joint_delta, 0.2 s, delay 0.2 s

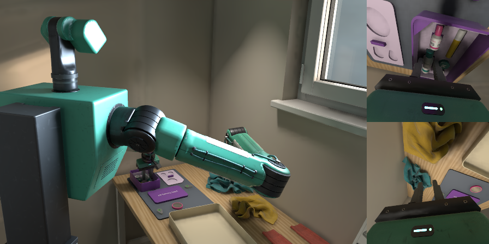R joints 29 66 -35 105 -118 68 139, 597 -446 189, 41 8 -91, -86 37 -36, 26. L joints 60 7 -84 62 -137 79 -73, 690 17 37, 28 17 -95, -71 70 -8, 29. Torso joints 735. Base. Camera -774 -633 812, 92 28 -28, 30 -95 2

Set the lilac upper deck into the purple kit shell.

L529515513548521543511500 B500500500
